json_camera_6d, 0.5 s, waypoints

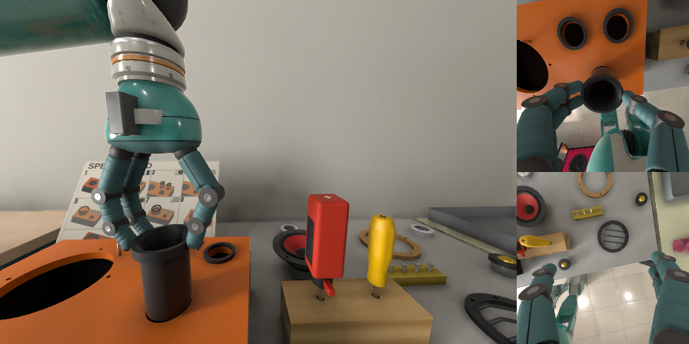R 355 -44 147, 10 90 44, 99 -5 -12, 126, tips 0 -75 146, 12 74 147, -12 74 147. L -101 65 187, 0 99 14, 99 2 -16, 51, tips 0 34 145, 12 -34 147, -12 -34 147. Base. Camera 294, 0 -99 -15
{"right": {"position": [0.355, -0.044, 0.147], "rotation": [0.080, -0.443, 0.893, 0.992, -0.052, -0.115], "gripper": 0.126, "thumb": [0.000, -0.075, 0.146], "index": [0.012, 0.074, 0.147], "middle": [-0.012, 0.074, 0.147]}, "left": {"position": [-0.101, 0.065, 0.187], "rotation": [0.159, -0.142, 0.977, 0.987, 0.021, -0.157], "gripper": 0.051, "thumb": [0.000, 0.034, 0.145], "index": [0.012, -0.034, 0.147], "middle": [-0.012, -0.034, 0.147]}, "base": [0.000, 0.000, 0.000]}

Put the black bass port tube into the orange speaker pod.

{"right": {"position": [0.355, -0.044, 0.147], "rotation": [0.080, -0.443, 0.893, 0.992, -0.052, -0.115], "gripper": 0.126, "thumb": [0.000, -0.075, 0.146], "index": [0.012, 0.074, 0.147], "middle": [-0.012, 0.074, 0.147]}, "left": {"position": [-0.101, 0.098, 0.192], "rotation": [0.159, -0.143, 0.977, 0.987, 0.021, -0.157], "gripper": 0.037, "thumb": [0.000, 0.019, 0.141], "index": [0.012, -0.021, 0.144], "middle": [-0.012, -0.021, 0.144]}, "base": [0.000, 0.000, 0.000]}
